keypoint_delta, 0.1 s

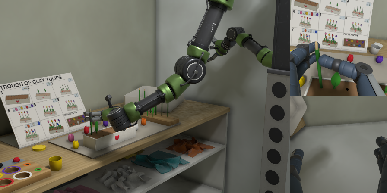R 352 248 2222, -60 12 79, -8 -99 9, 126, tips 0 -75 146, 12 74 147, -12 74 147. L -224 464 1612, -75 15 65, 65 -2 76, 4, tips 0 -21 123, 12 -42 147, -12 -43 147. Base. Camera 611, 0 23 97, 100 0 0

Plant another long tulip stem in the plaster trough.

R500500500500500500500500500t500500500i500500500m500500500 L500500500503500504497500497t500500500i500498500m500499500 B500500500
